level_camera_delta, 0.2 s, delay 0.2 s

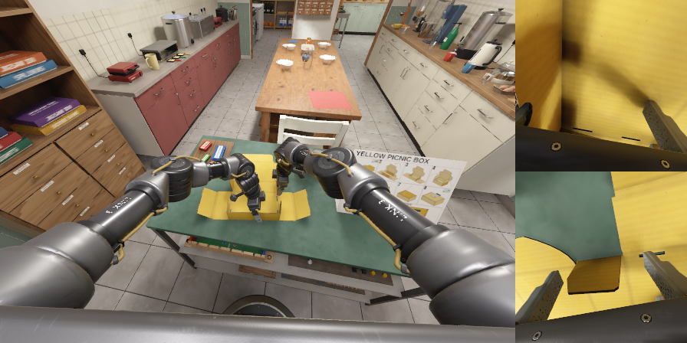R 107 707 545, -6 98 18, -3 18 -98, 100. L 11 735 420, 24 97 -3, 4 2 100, 110. Base. Head 2 49. Camera 753, 0 75 66, 100 0 0

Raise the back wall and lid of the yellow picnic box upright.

R501503501500500500500 L499506500497500500501 B500500500
